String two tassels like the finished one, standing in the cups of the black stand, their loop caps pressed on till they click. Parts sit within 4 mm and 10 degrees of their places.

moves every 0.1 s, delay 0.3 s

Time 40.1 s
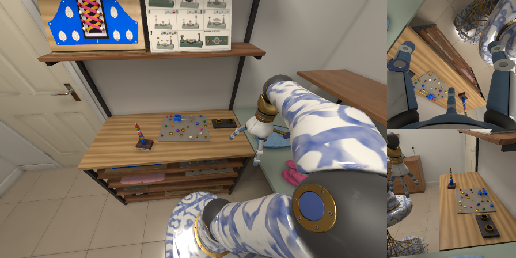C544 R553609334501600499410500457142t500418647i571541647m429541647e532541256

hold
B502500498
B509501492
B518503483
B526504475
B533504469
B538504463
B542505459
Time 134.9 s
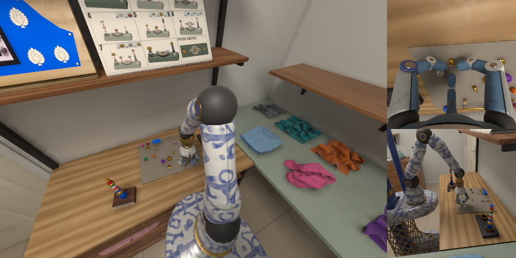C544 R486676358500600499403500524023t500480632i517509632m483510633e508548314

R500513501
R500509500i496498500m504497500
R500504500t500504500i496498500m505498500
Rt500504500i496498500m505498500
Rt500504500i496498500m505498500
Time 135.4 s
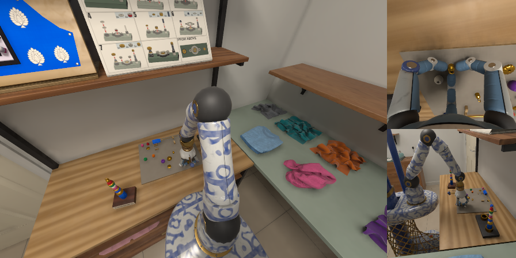C544 R486682358500600499403500525016t500485632i514508632m486508633e506551319

Rt500500499i499499499m502499499
Rt500501498i496498497m504498497
Rt500503496i494496494m506496494
R500497500t500504497i494497495
R500491500m505497496
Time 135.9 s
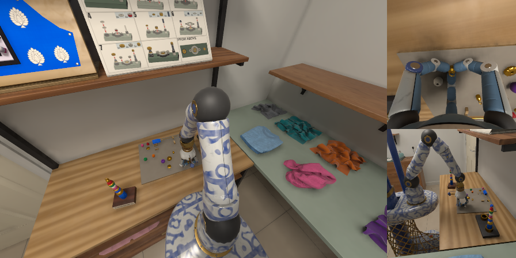C544 R486683358500600499403500524010t500487633i512507633m489506633e506551319

R502482502i495497497
R505473506
R510467512
R518467521
R524469528
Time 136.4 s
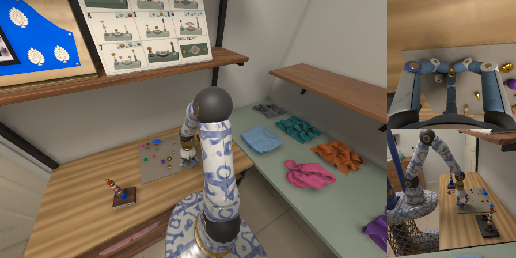C544 R487677359500600499403500524009t500487631i511506631m490505632e508548314

R526471531
R527472531
R527472531
R526472532
R526472532
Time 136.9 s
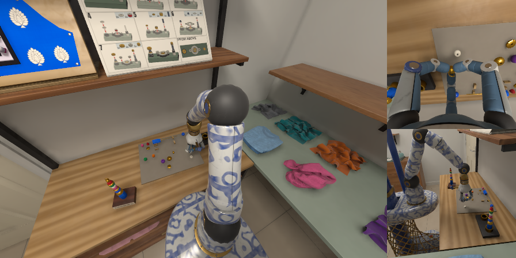C544 R500658374500600499403500524009t500487631i511506632m490506632e515546311

R527472531
R527472531
R527474532
R527477532
R527482532
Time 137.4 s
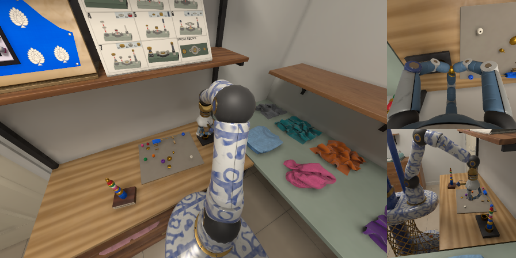C544 R513643390500600499403500525009t500487631i511506632m490506632e520549317

R528488533
R528494533
R526498531
R523500527
R517501521
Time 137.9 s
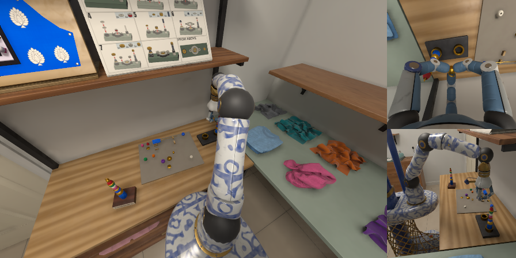C544 R528633408499600499403500525009t500487631i511506632m490506632e526559330

R510501513
hold
hold
hold
R500501500
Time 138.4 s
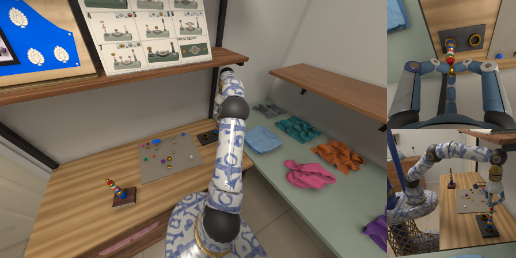C544 R538633419499600499403499525009t500487631i511506632m490505632e529570338

R500502500
R500503500
R500504500
R500504500
R500503500
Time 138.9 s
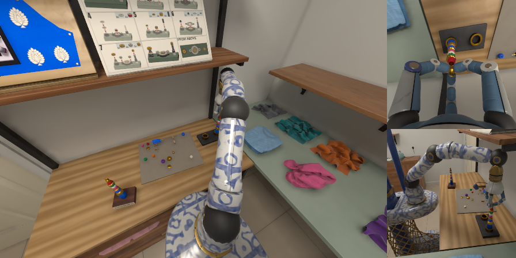C544 R538634419499600499403499525009t500487631i511506632m490506632e529569338

R500504500
R500504500
R500504500
R500505499
R500504499
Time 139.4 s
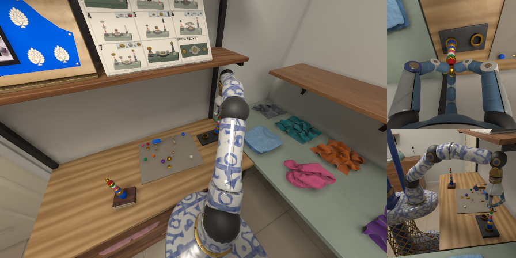C544 R538636419499600499403499525009t500487631i511506632m490506632e529570338

R500499500
R500498501
hold
hold
hold
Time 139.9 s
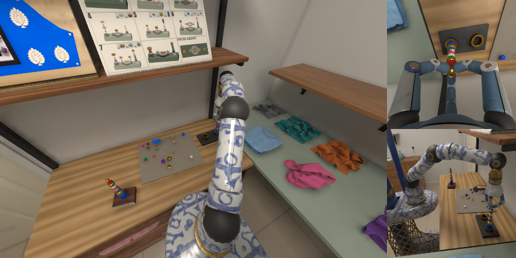C544 R538637419499600499403499525009t500487631i511506631m490506632e529569338

hold
R500497500
R500495500
R500496499
hold
R500499500
hold
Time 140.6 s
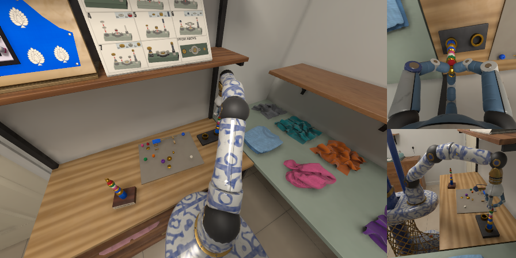C544 R538635419499600499403499525009t500487631i511506632m490506632e529569338

hold
R500502500
R500504500t500502499i496498497m503498498
Rt500501499i499499499m501499499
Rt500499500i501500500m499500500
Rt500499500i501501500m499501500
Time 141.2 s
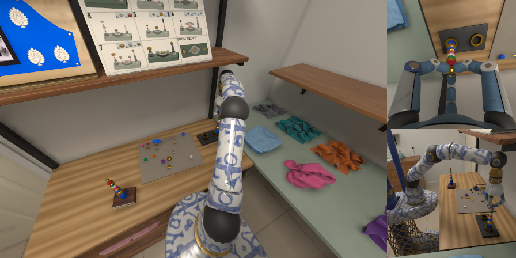C544 R538636419499600499403499525009t500487632i511506632m489506632e529569338

Rt500498500i502501500m499501500
Rt500498500i502501500m498501500
Rt500494500i505503500m495503500
Rt500493500i506504500m493504500
hold
Rt500497501i503502501
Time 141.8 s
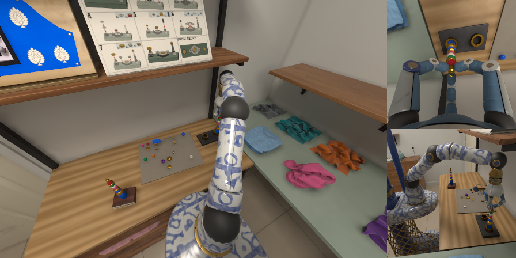C544 R538636419499600499403499525016t500483632i514508632m486507632e529569338

hold
hold
Rm500501500
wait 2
R499493498
R495488494
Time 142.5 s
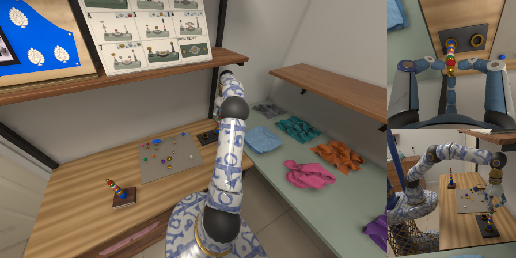C544 R538636419499600499403499525028t500478633i519511633m481511632e529569338

R482492485500497500500
R470500478500494500500
R467505482500489500500
R470509489500484500500
R473511495500482500500
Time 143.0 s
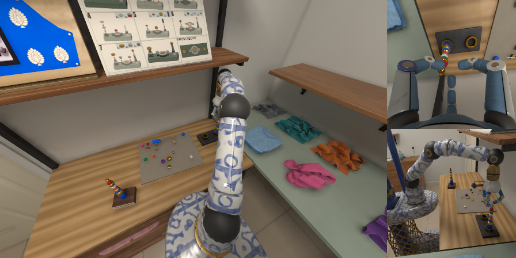C544 R530634413499600500402500520028t500478633i519511633m481511632e526562332

R474510497499482500500
R475510498499482501500
R475511498500482501500
R475511498500482500500
R475510499500482500500
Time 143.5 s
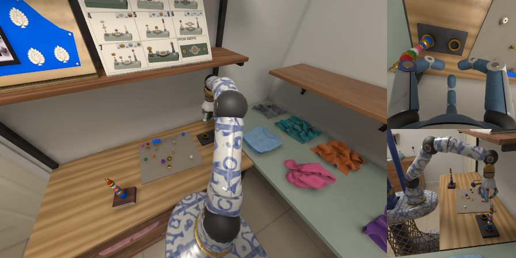C544 R515639409499600499401499487028t500478633i519511633m481511632e522560331

R475511498500482500500
R475510498500483500500
R475510498500483500500
R476511498500482500500
R475511498500482501500
